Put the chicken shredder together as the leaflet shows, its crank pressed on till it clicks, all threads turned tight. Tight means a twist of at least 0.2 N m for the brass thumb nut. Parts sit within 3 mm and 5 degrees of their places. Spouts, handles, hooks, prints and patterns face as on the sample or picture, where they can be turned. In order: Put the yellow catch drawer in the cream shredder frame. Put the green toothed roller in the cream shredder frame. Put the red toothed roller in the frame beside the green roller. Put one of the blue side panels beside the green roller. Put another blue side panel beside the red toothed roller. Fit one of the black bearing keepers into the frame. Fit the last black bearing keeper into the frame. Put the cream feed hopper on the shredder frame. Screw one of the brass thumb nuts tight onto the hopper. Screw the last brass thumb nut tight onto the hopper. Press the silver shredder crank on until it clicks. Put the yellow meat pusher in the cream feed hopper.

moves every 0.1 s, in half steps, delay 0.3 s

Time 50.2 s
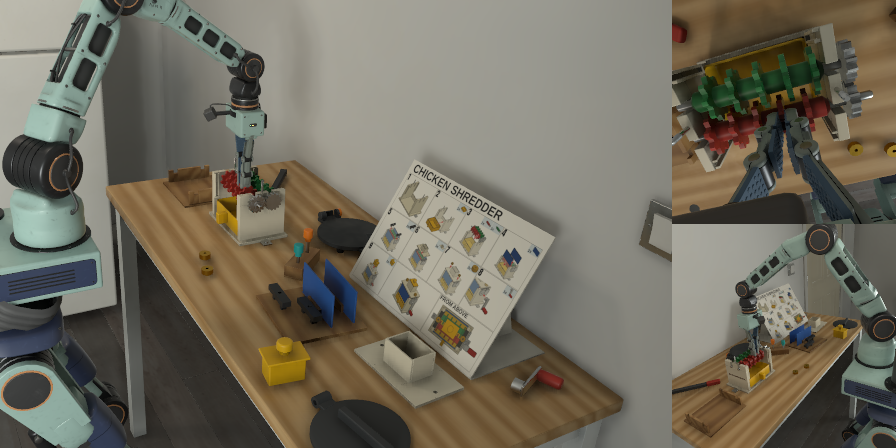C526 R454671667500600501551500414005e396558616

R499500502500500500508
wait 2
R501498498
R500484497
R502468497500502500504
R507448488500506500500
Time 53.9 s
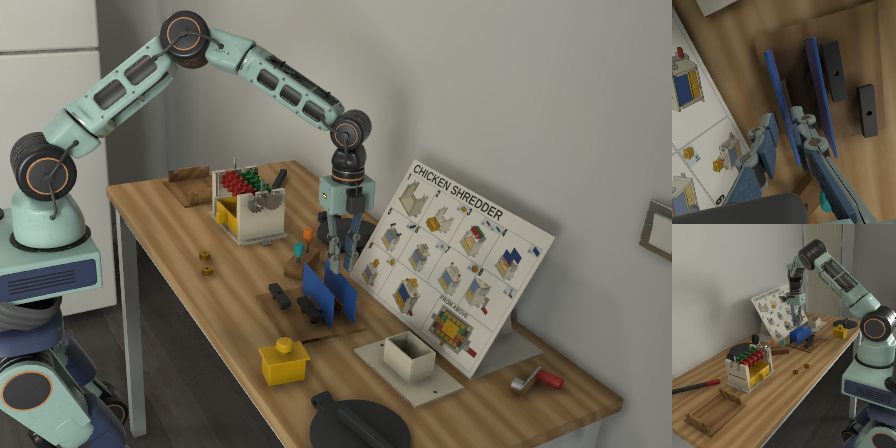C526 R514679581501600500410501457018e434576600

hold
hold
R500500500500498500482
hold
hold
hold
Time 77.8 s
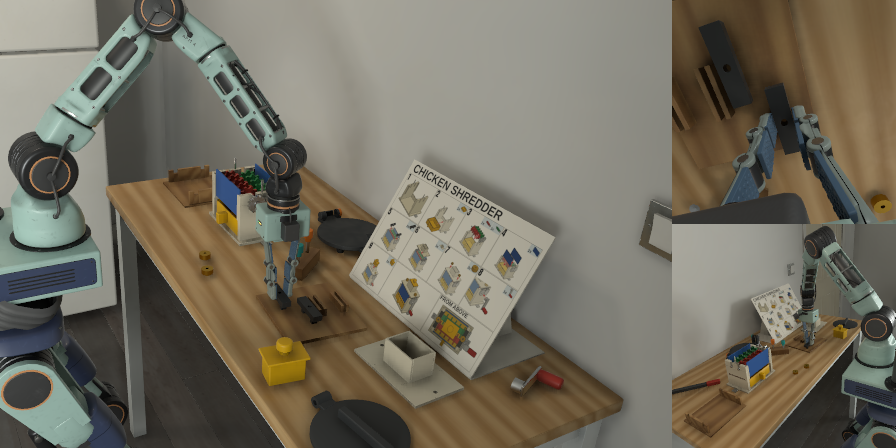C526 R483694579500600500410500457020e422564600

hold
hold
R500486500
R500468500
R499438504501498498500
R497416510500496500500
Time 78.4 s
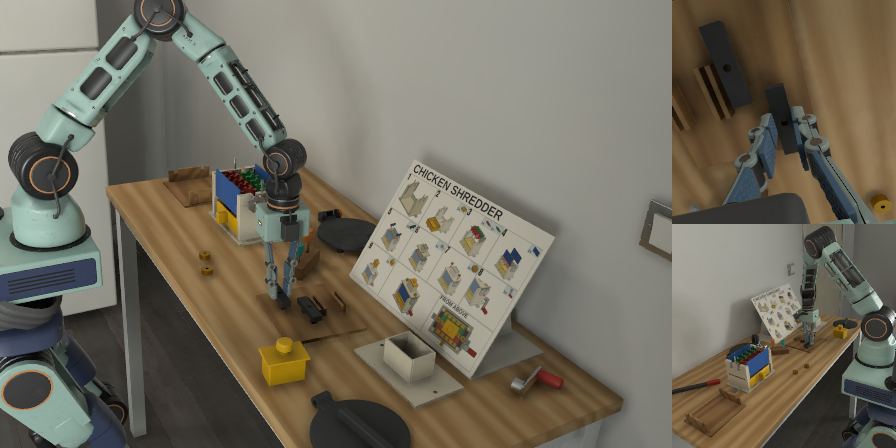C526 R483694579500600500410500457019e422564600

R490406533500486500500
R481410558500474503500
R472428584499464502500
R467448600500458500500
R464460611502454501500
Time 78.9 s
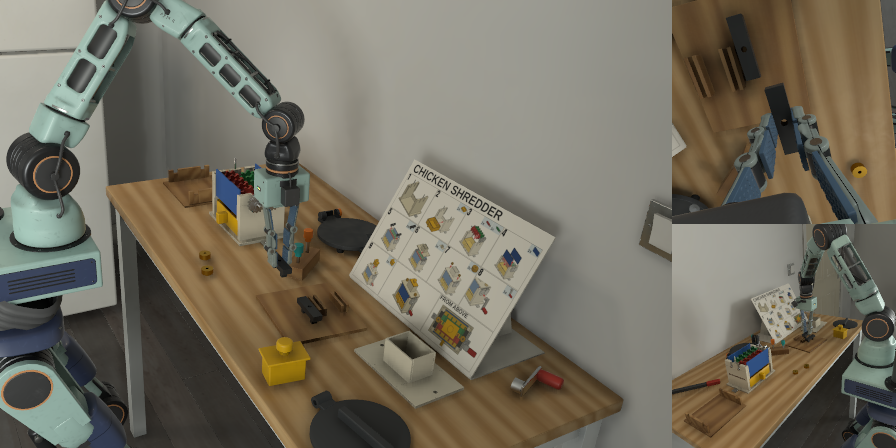C526 R482674584501600500413501451019e411556598

R463462612500452503500
R464464611499454502500
R462464609500454500500
R464464608502454501500
R464470608502454501500
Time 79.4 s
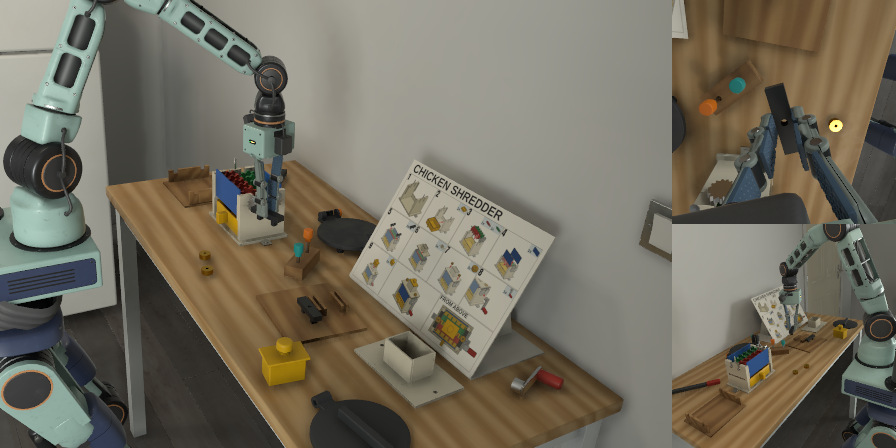C526 R472660612501600499440500420019e396550598

R464482613502452501500
R463494615502452501500
R462502614502452501500e496516542
R462502614502450501500
R461500618501450498500
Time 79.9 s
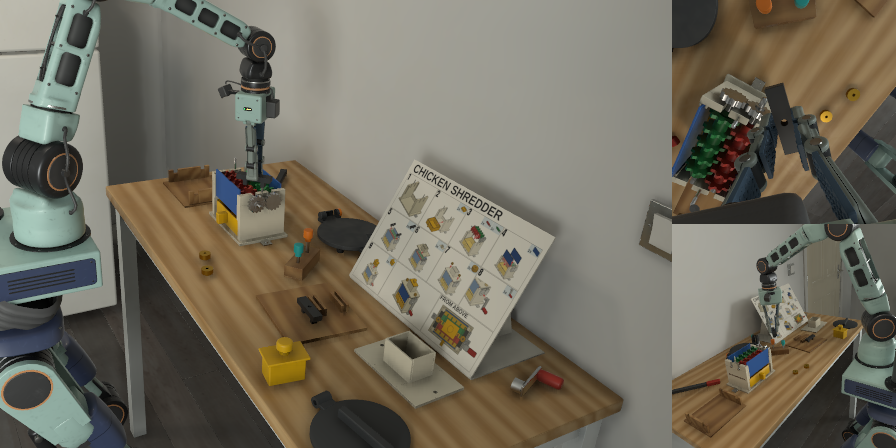C526 R462653642501600499480500402019e391549601

R463500615501452498500
R463502612502452501500
R462504609502454501500
R470510590502462501500
R478518566503472500500
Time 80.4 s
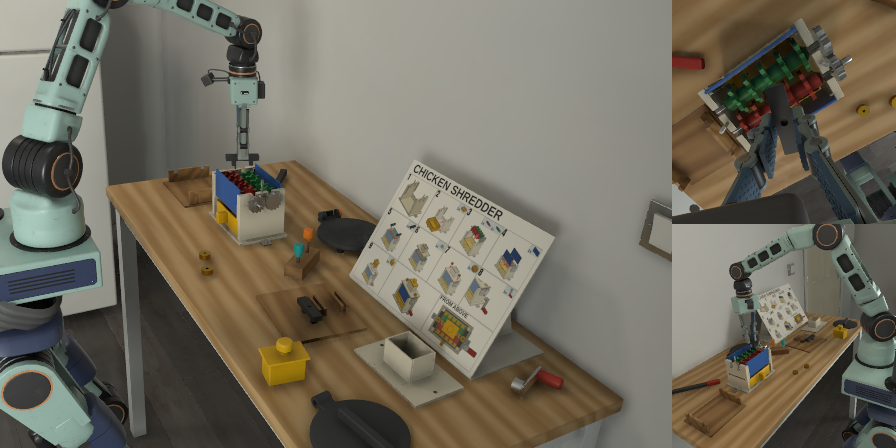C526 R451653673501600500526499403019e391555613

R488526536503484500500
R495528514
R500516503502498501500
R500506500
R500500500500500500500
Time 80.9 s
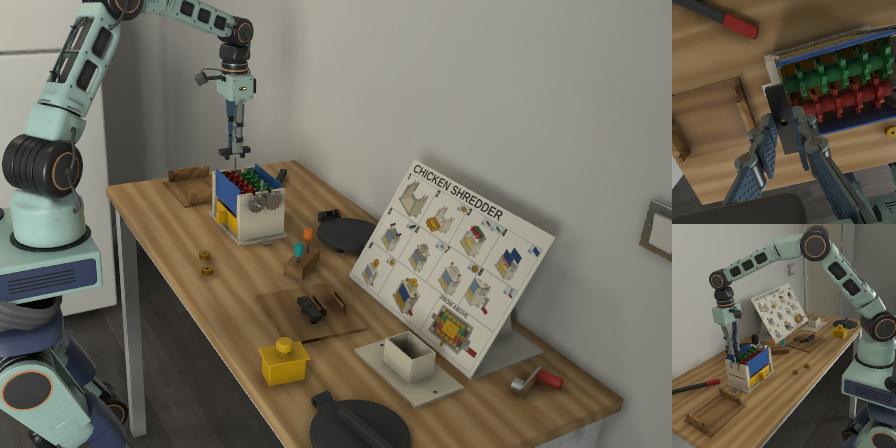C526 R445657691501600500551500414019e393562624

hold
hold
R501504498
R501508498
R500510500
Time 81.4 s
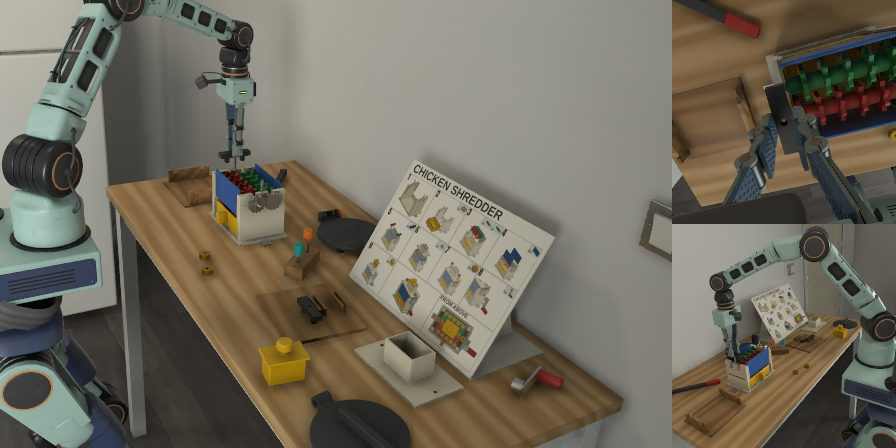C526 R445659691501600501551500414019e393563625

R502510501
R500510500
R500510500
R500510500
R500510500
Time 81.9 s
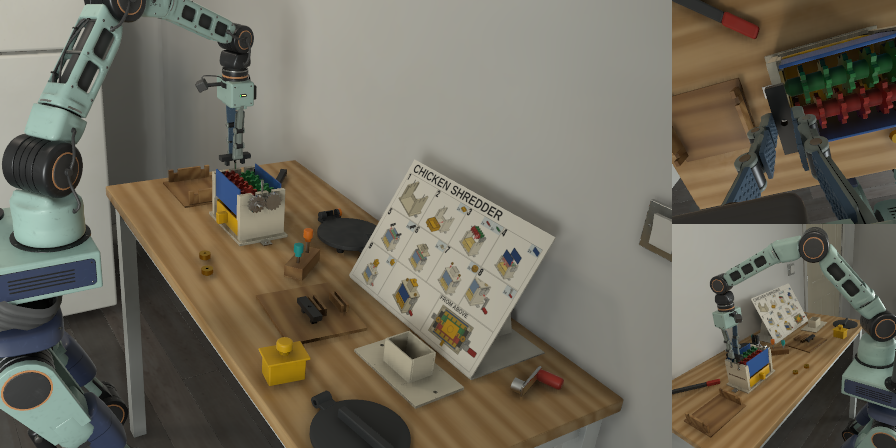C526 R445661691501600501551500414019e394563625

R500510500
R500510500
R500510500
R500512500
R500512500
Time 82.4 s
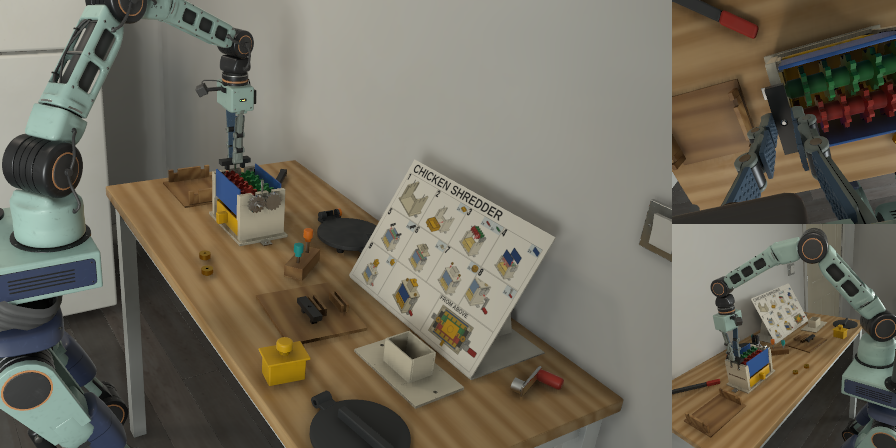C526 R445664691500600501551500414019e394564626

R500512500
R500510500
R500510500
R500508500
R500500500
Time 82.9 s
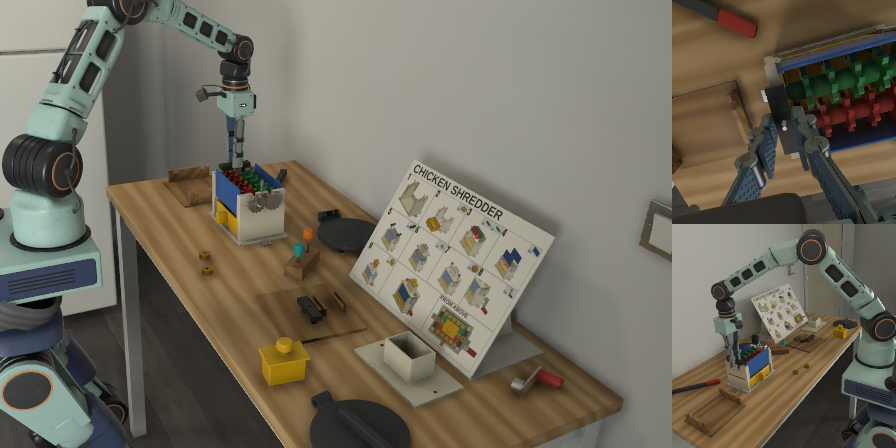C526 R445667691500600501551500414019e394565627

hold
hold
hold
hold
hold
R500500500500500500510
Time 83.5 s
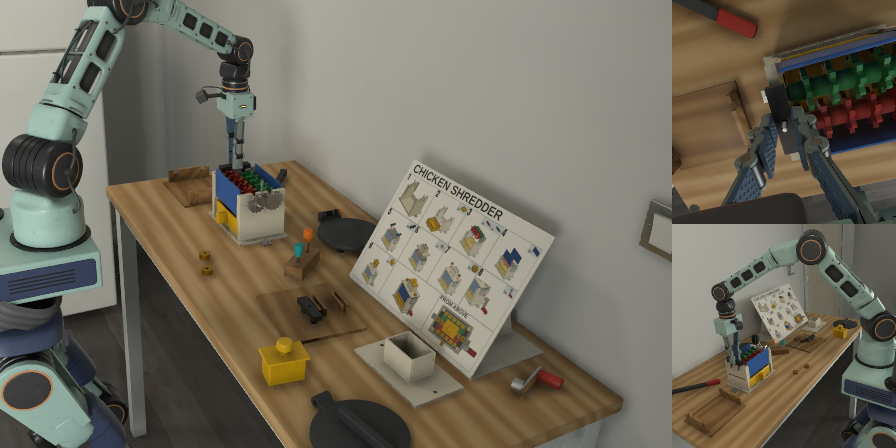C526 R445667691501600501551500414019e395565627

R500500500500500500508
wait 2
R500498500
R500486500
R502470497500500500507
R509456482500494500500
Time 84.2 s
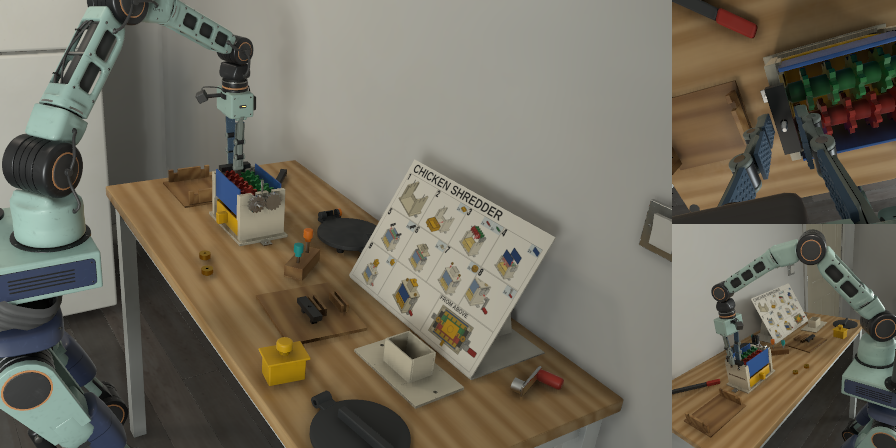C526 R445668691501600501551500414027e394565627

R517450460500488500500
R529464432500478500500
R541484403499466502500
R548498386499460502500
R548500383500460500500
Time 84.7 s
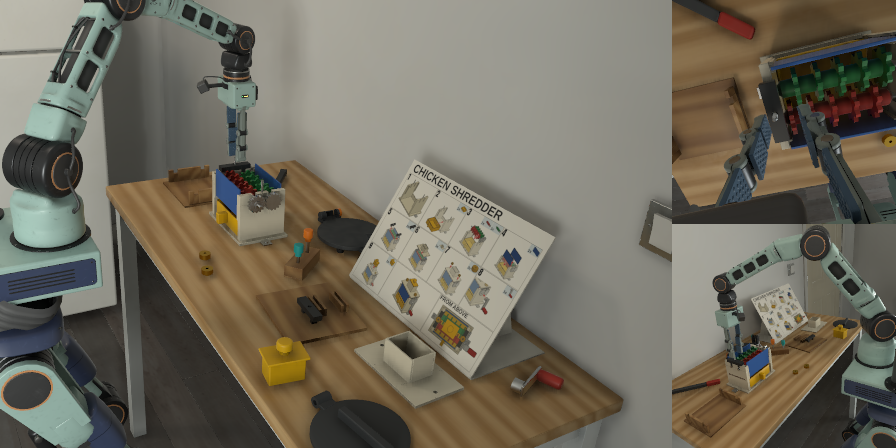C526 R447659687501600501555500416034e394561622

R547500385500460500500
R549500382497460500500
R550500380497458500500
R550502385500458500500
R548510383500460500500
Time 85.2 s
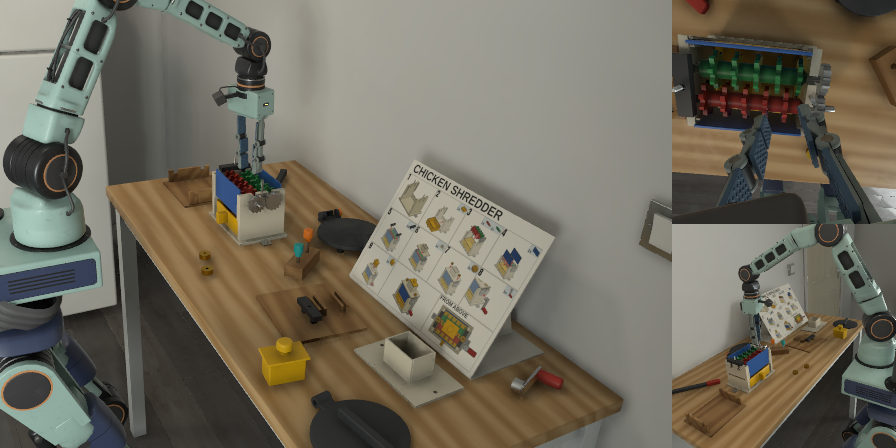C526 R459657658500600502580501440034e397553606

R547522385497460500500
R548528386497460500500
R548532386498460499500
R547532388498460499500e532510481
R547532388498460499500
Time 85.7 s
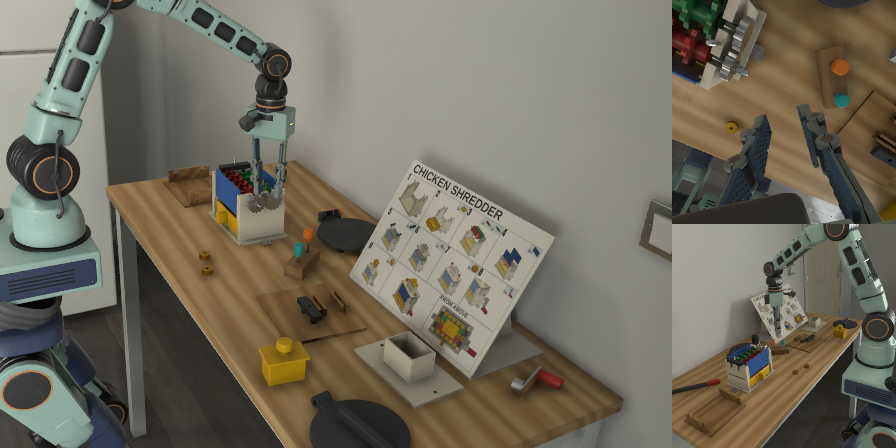C526 R473659626500600501597501474034e401551594

R548534386498460499500
R550534385498460499500
R547532388498460499500
R545532391498460499500
R539542409498468499500
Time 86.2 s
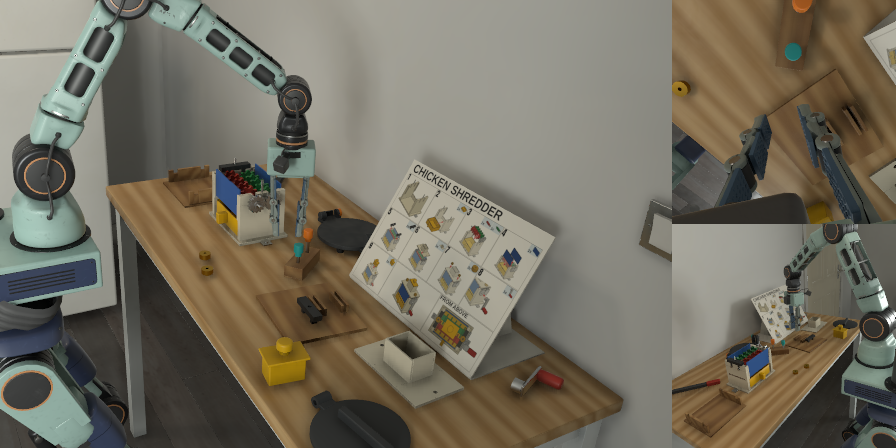C526 R486668595500600501599500512034e411554587

R530554430498476499500
R516552462498486499500
R505540486500494497500
R498522499
hold
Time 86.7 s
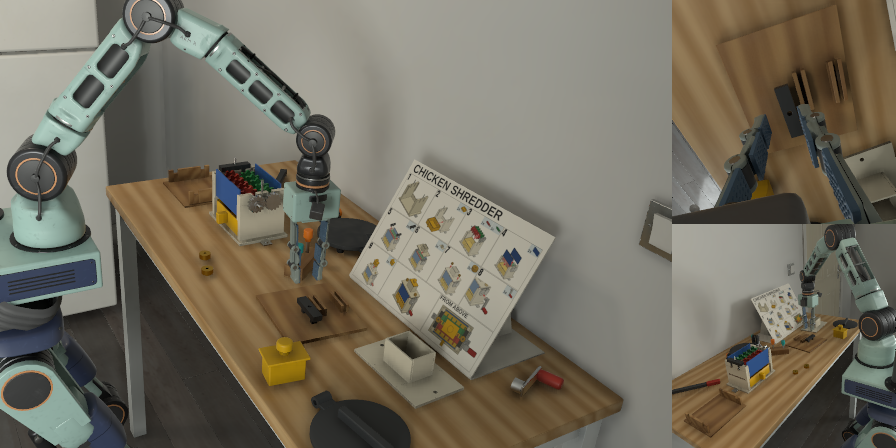C526 R497679569499600500591500542034e425561577

R500500500500500500500
hold
hold
R504506501
R507514500500498500500
R507524500
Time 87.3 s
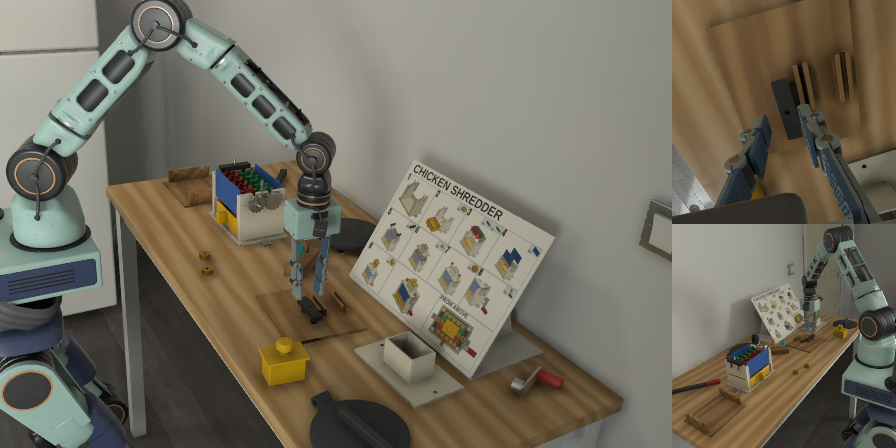C526 R498685567500600500590500544034e428563576

R503532500499498502500
R500530500
R499522502
R499510502
R500504500
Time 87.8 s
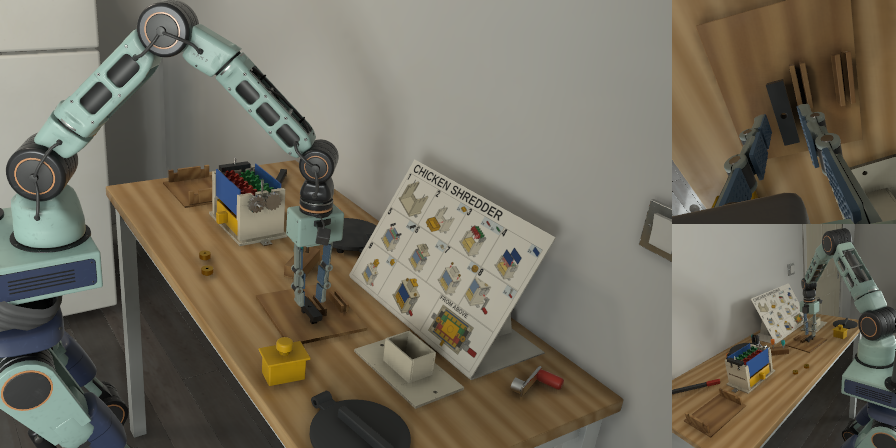C526 R499690567500600500589500545034e431566576

hold
R500500500500500500466
hold
hold
hold
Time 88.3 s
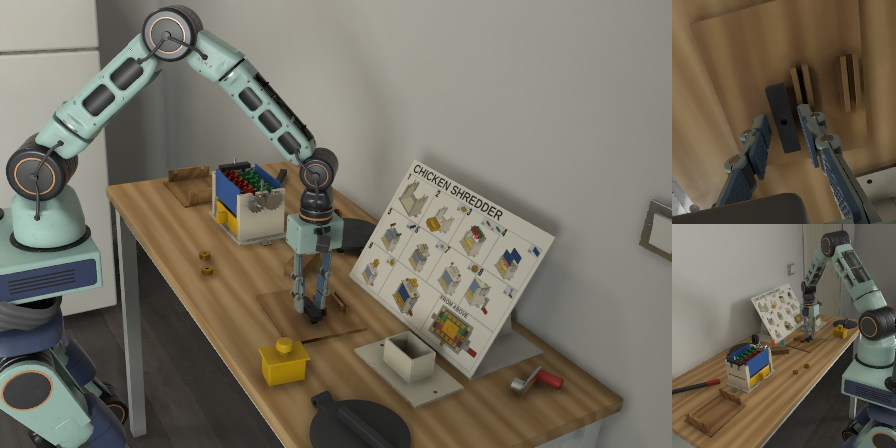C526 R499693568499600500589501546034e432568576

hold
hold
hold
hold
R500486500
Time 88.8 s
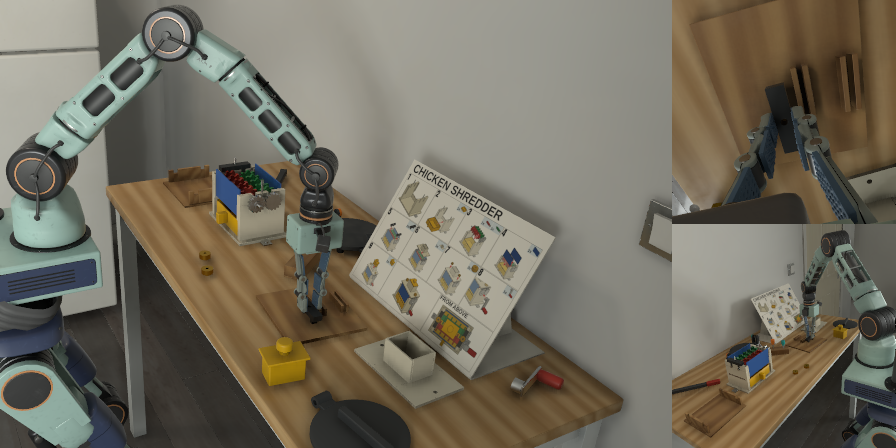C526 R499693568499600500589501546019e432568576

R500466500
R500436503501502498500e470474510
R497414510500506500500e460466513
R488408536500516500500
R477416563499530502500
R468438589499542502500
